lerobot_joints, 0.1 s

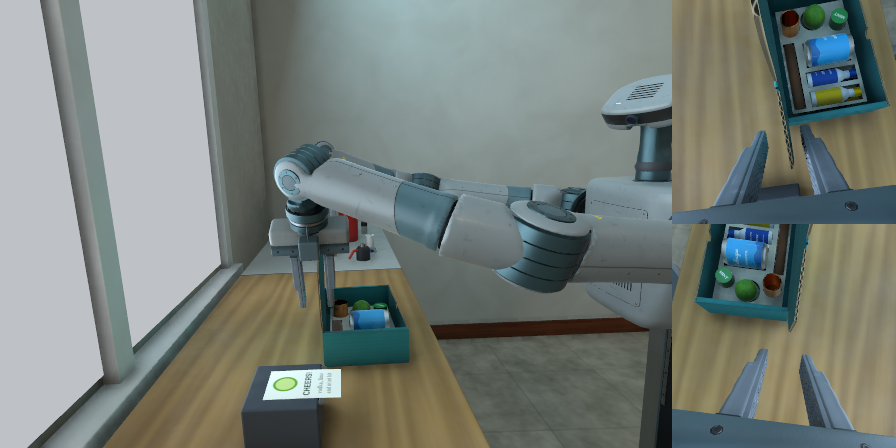R joints 96 22 -63 43 -87 105 -65, 786 -211 991, 0 38 -93, 100 0 0, 40. L joints 98 22 -73 47 -78 99 -61, 785 173 977, 0 -37 -93, -100 0 0, 40. Torso joints 536. Base. Camera 726 885 1248, 2 -98 -18, -100 -1 -5
{"right_j1.pos": 96.1, "right_j2.pos": 22.4, "right_j3.pos": -63.3, "right_j4.pos": 43.0, "right_j5.pos": -86.5, "right_j6.pos": 105.2, "right_j7.pos": -64.6, "right_grip.pos": 31, "left_j1.pos": 97.6, "left_j2.pos": 22.1, "left_j3.pos": -73.3, "left_j4.pos": 46.9, "left_j5.pos": -78.3, "left_j6.pos": 98.8, "left_j7.pos": -60.9, "left_grip.pos": 32, "t1.pos": 536.3, "forward.pos": 0.0, "left.pos": 0.0, "turn_left.pos": 0.0}

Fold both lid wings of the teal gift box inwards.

{"right_j1.pos": 95.6, "right_j2.pos": 21.1, "right_j3.pos": -63.4, "right_j4.pos": 43.6, "right_j5.pos": -86.6, "right_j6.pos": 104.2, "right_j7.pos": -63.3, "right_grip.pos": 31, "left_j1.pos": 97.4, "left_j2.pos": 23.8, "left_j3.pos": -73.1, "left_j4.pos": 48.9, "left_j5.pos": -78.1, "left_j6.pos": 98.9, "left_j7.pos": -60.0, "left_grip.pos": 32, "t1.pos": 536.3, "forward.pos": -0.1, "left.pos": 0.0, "turn_left.pos": 0.0}
